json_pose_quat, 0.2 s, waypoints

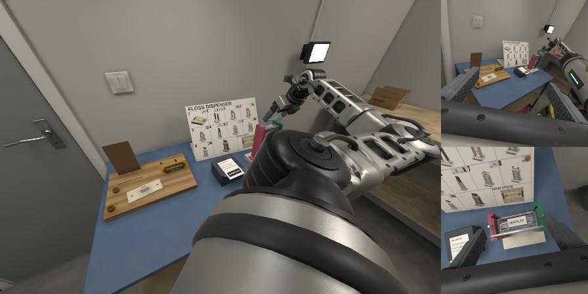R 102 -736 273, 41 -35 -84, -64 -77 1, 97. L 375 247 496, 7 -98 -16, -99 -8 7, 110. Base. Head -66 37. Camera 75 -79 558, 33 -73 -60, -91 -41 0
{"right": {"position": [0.102, -0.736, 0.273], "rotation": [0.098, 0.903, -0.325, 0.265], "gripper": 0.097}, "left": {"position": [0.375, 0.247, 0.496], "rotation": [0.458, 0.577, -0.499, 0.456], "gripper": 0.110}, "base": [0.000, 0.000, 0.000], "head": [-1.150, 0.643]}

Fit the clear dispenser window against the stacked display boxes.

{"right": {"position": [0.102, -0.736, 0.238], "rotation": [0.097, 0.903, -0.321, 0.269], "gripper": 0.110}, "head": [-1.147, 0.642]}
